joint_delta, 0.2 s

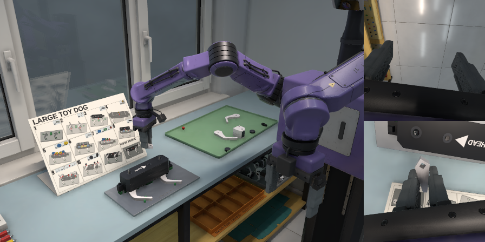R joints 124 -2 -52 91 69 -70 17, 462 -520 858, -1 0 -100, 89 46 -1, 18. L joints 161 1 16 97 15 -77 39, 492 151 1017, 0 0 -100, 0 100 0, 94. Torso joints 658. Base. Camera 1026 476 1461, -54 -73 -41, -80 60 -1

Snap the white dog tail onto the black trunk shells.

R446511541335488447537483 L500500500499501499500500 B500500500
